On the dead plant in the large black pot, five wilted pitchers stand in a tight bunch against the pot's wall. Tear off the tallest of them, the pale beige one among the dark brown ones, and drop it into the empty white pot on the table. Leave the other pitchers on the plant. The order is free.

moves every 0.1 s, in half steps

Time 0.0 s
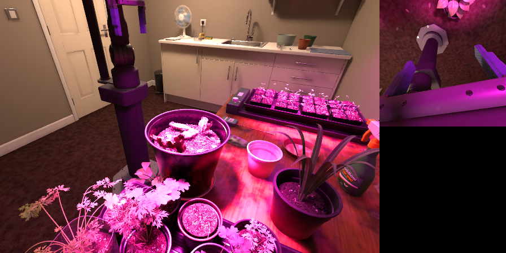C532 R447518423500600500454500411110

R500500500500500500460
R504504492498502500460
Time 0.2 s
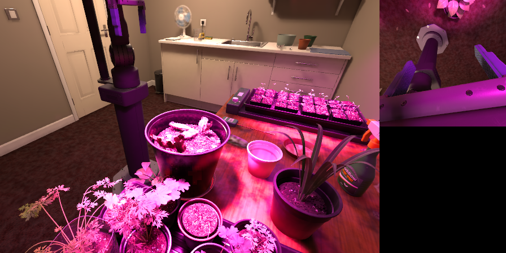C532 R447518423500600500454500411110

R513510479498506500460
R524520459496510498500
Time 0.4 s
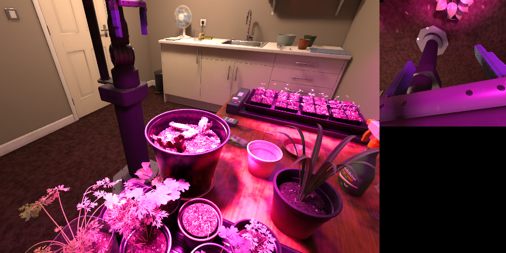C532 R449519420500600499452499412104

R535528442492514498500
R543536426490518496460
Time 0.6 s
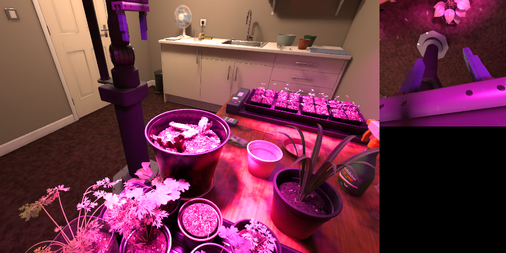C532 R453523413501600496447497416070

R550540414490520496464
R554544410488522495500
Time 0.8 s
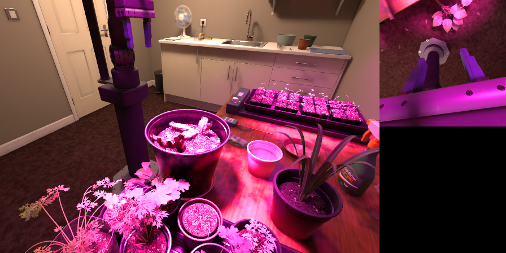C532 R458527404502600492440495420051

R554544412488522495500
R552544410488522495500
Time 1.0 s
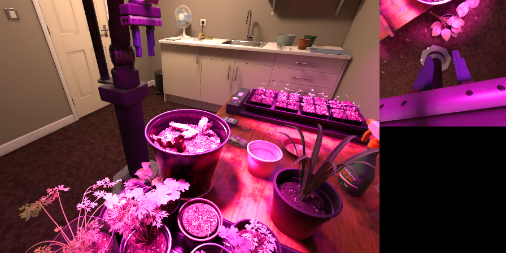C532 R464532394502599488434493426036

R552544408488522495500
R554544408488522495500
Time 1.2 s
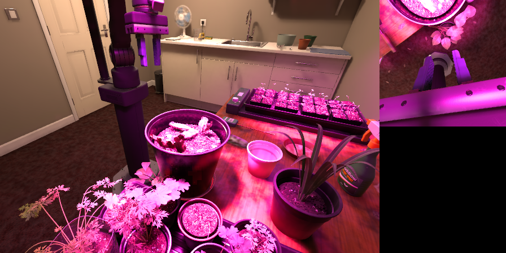C532 R470537384503599484427491432036

R554544408488522495500
R554542410488522495500
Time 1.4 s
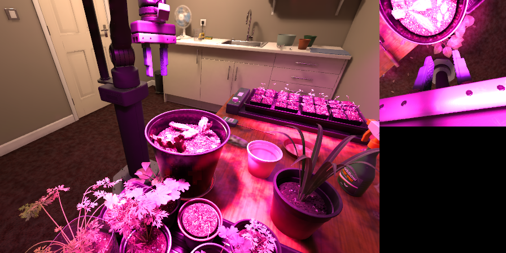C532 R475542375502598480422489438036

R554544408488522497500
R552542406488522497500
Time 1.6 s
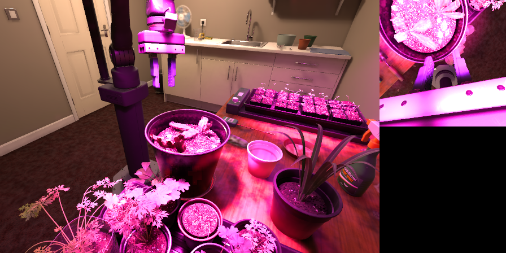C532 R481546365501597476417487445036

R552542408486522495500
R550540416488520495500
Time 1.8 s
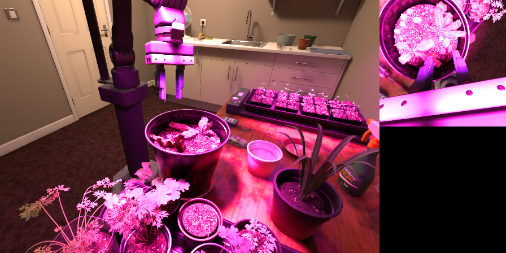C532 R485550357501596473414487451036

R544536424490518496500
R535528440492514496500
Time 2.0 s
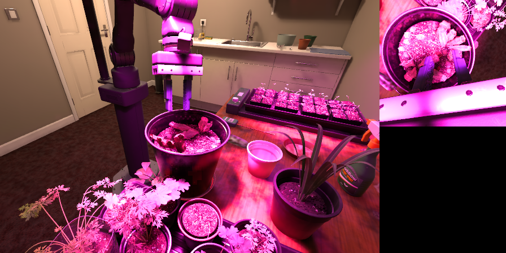C532 R491555347500595469410487459036

R524518459492510498500
R513508477494506500500
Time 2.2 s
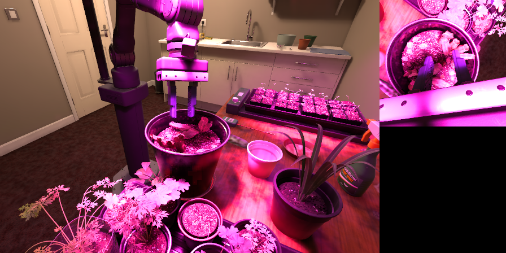C532 R493556344499594467408486462036

R504504490
hold
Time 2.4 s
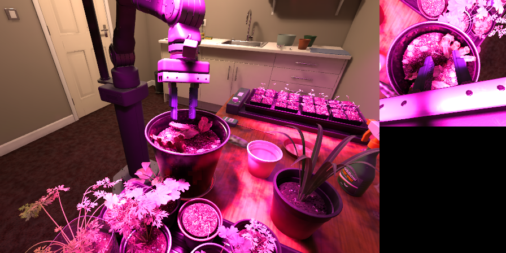C532 R494556343499594466408486463036

hold
R494510496500504500500
R490522492500508500500
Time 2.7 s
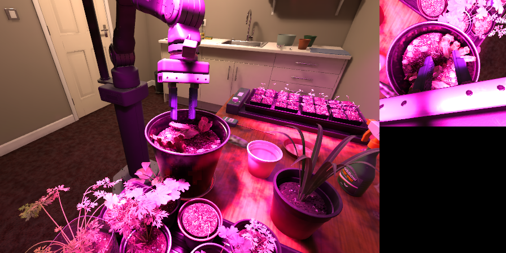C532 R493557343499594466408486464036

R491530488502510500500
R493530488502508498500
